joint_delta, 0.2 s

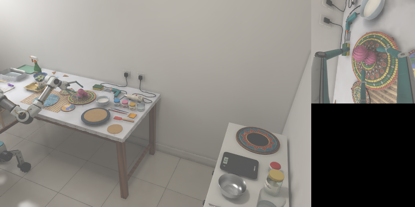R joints 9 61 46 103 -128 79 18, 613 -670 36, 68 -33 -66, -55 37 -75, 100, tips 0 -56 200, 48 28 199, -49 28 199. Torso joints 124. Base. Camera -948 -2111 1160, 78 34 -52, 41 -91 1

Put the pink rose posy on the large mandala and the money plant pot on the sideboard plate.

R495499514511504514501501t500500500i501500500m500500500
